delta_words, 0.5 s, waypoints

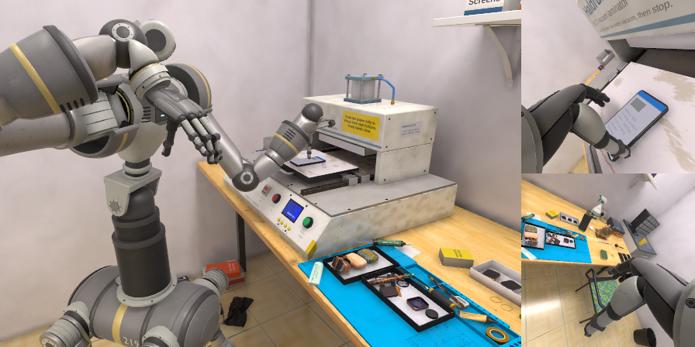R -122 161 561, 0 100 0, 93 0 -36, 81, tips 13 -10 103, 18 89 104, 3 90 105, -11 90 102, -24 88 86. L 159 371 1273, 3 99 10, 27 9 -96, 78, tips 13 6 104, 20 -84 105, 5 -84 105, -8 -34 55, -18 -33 50. Camera 1333, -1 34 94, 100 2 0

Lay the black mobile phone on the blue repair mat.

R right 0 L right 15 down 10 away 7 tipnear 5 ccw 8 tipleft 1 open 1t500500500i500501500m500500500l500500500
